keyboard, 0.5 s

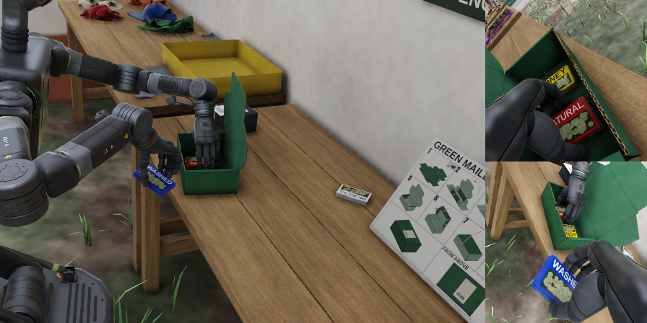R -160 711 1170, 1 100 0, 48 0 88, 53, tips 16 10 125, 21 78 125, 5 78 125, -12 72 121, -27 75 109. L -62 831 1477, 0 100 0, -20 0 98, 69, tips 16 -4 124, 21 -88 126, 4 -88 125, -13 -89 121, -27 -89 109. Base. Camera 851, 4 49 87, 100 -9 0

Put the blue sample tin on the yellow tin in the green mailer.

R> d35 w66 k1 q12 l4 x15 L> a1 r31 s1 k1 thumb -1 0 0
